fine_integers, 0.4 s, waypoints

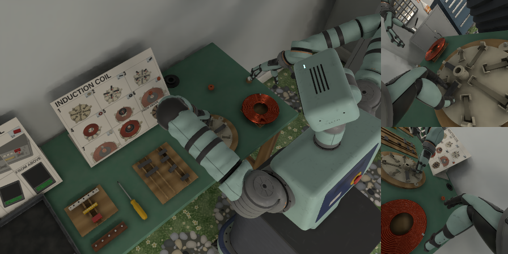R 434 -239 911, 0 0 -100, 82 57 0, 81, tips 13 -10 103, 20 89 104, 5 90 105. L 485 40 788, 0 0 -100, 20 98 0, 11, tips 13 -22 104, 13 -55 105, 5 -36 58. Base. Camera -51 561 1960, 41 -35 -84, -65 -76 0
43384,-23901,91052,-14627,-27786,-30,8060,1266,-1039,10328,1990,8893,10430,536,8961,10529,48496,4046,78815,-3122,-31228,-35,1133,1272,-2189,10430,1292,-5518,10490,529,-3646,5775,0,0,0

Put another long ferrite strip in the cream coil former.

43383,-23905,91054,-14630,-27790,-10,8060,1258,-1031,10331,1993,8896,10429,489,8962,10529,48461,4098,80000,-3123,-31228,-38,1374,1268,-2086,10401,1244,-5866,10490,522,-3643,5802,6,16,-1
